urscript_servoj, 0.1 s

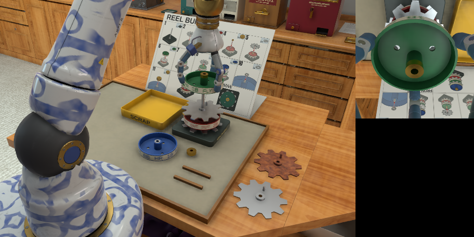R joints 4 29 10 88 -5 64 -61, 561 28 183, 1 1 -100, 38 93 1, 104, tips 0 -61 147, 52 29 147, -51 30 147. Torso joints 564. Base. Camera -165 -411 572, 69 50 -53, 59 -80 1
servoj([0.0755, 0.4992, 0.1745, 1.5297, -0.0810, 1.1102, -1.0708])
rq_move(68)
set_thumb([0.000, -0.061, 0.147])
set_index([0.052, 0.029, 0.147])
set_middle([-0.051, 0.030, 0.147])
set_torso([0.564])
set_base([0.000, 0.000, 0.0000])

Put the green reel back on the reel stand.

servoj([0.1026, 0.4911, 0.1845, 1.5590, -0.0544, 1.0727, -1.0996])
rq_move(95)
set_thumb([0.000, -0.053, 0.147])
set_index([0.040, 0.023, 0.147])
set_middle([-0.040, 0.024, 0.147])
set_base([0.000, 0.000, 0.0001])
